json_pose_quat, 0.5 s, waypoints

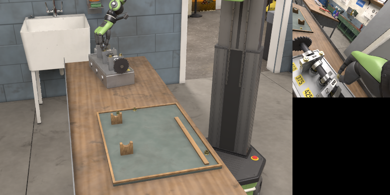R 421 -581 1020, 1 0 -100, 95 -31 1, 0, tips 8 38 124, 19 57 126, 7 44 70, -11 42 62. Base. Camera 1857 467 1562, -79 -44 -43, -48 88 -1
{"arm": {"position": [0.421, -0.581, 1.020], "rotation": [0.002, 0.810, 0.586, 0.004], "gripper": 0.000, "thumb": [0.008, 0.038, 0.124], "index": [0.019, 0.057, 0.126], "middle": [0.007, 0.044, 0.070], "ring": [-0.011, 0.042, 0.062]}, "base": [0.000, 0.000, 0.000]}

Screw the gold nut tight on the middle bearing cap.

{"arm": {"position": [0.421, -0.582, 1.019], "rotation": [0.001, 0.810, 0.586, 0.004], "gripper": 0.007, "thumb": [0.017, 0.031, 0.124], "index": [0.015, 0.064, 0.126]}, "base": [-0.001, 0.000, 0.000]}
